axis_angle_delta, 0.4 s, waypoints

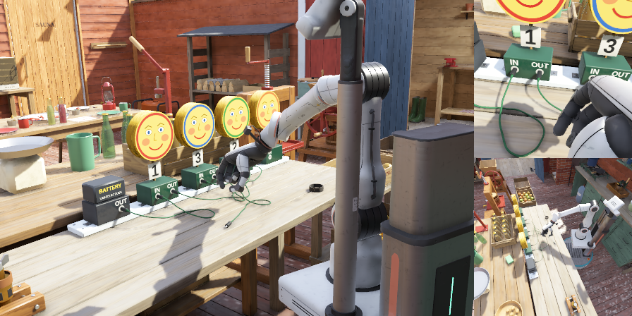R 545 144 84, -9 46 -88, 99 11 -4, 20, tips 24 37 155, 24 95 156, 9 61 105, -14 57 94, -30 55 84. Base. Camera -825 866 609, 84 -47 -26, -50 -87 -3

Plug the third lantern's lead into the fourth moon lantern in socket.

position: -8.1 3.9 -3.5; rotation: 0.05 -0.04 1.00 28.0; gripper: 2.0; thumb: 0.0 0.0 0.0; index: 0.0 0.0 0.0; middle: 0.0 0.0 0.0; ring: 0.0 0.1 -0.1; little: 0.0 0.0 0.0
base: 0.0 0.0 0.0
